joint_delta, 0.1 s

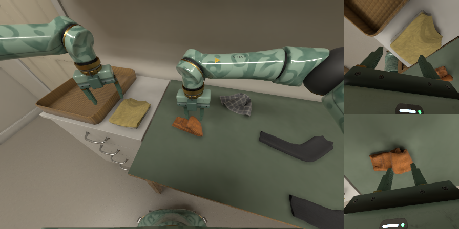R joints 110 21 -100 98 -120 111 55, 491 -91 886, -4 -16 -99, -26 -95 17, 45. L joints 126 46 -114 96 -104 98 -144, 542 258 940, -1 -1 -100, 35 -94 1, 90. Torso joints 224. Base. Head 0 50. Camera 194 0 1253, 64 0 -77, 0 -100 0

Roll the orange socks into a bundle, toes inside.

R494516507515499488499500 B500500500
